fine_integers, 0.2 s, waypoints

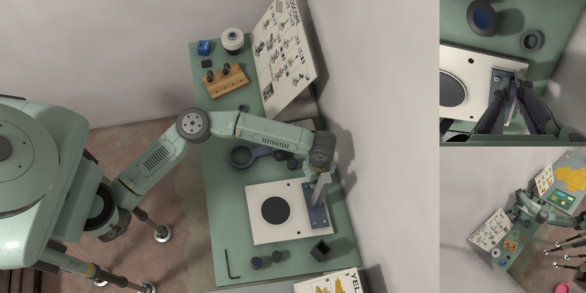R 806 273 49, 5 -8 -100, 85 53 0, 8. Base. Camera 708 -187 1295, -18 39 -90, 97 21 -10
80639,27346,4890,14792,26777,-648,762,0,0,0

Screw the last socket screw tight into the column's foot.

80523,27228,4927,15265,26518,-673,701,2,-7,-5
